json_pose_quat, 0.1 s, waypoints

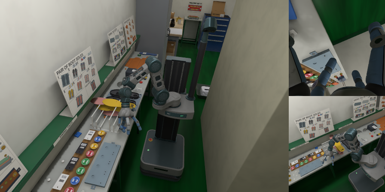R 504 -293 947, 52 17 -84, 74 40 54, 160, tips 0 -126 135, 100 0 154, 0 72 158, -14 0 158. Base. Camera 1372 -45 1855, -82 -13 -56, -19 98 5
{"arm": {"position": [0.504, -0.293, 0.947], "rotation": [0.181, 0.504, 0.816, 0.219], "gripper": 0.160, "thumb": [0.000, -0.126, 0.135], "index": [0.100, 0.000, 0.154], "middle": [0.000, 0.072, 0.158], "ring": [-0.014, 0.000, 0.158]}, "base": [0.000, 0.000, 0.000]}

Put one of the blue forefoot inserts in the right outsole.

{"arm": {"position": [0.503, -0.299, 0.927], "rotation": [0.180, 0.504, 0.816, 0.219], "thumb": [0.000, -0.127, 0.135], "middle": [0.000, 0.073, 0.158], "ring": [-0.014, 0.000, 0.157]}}
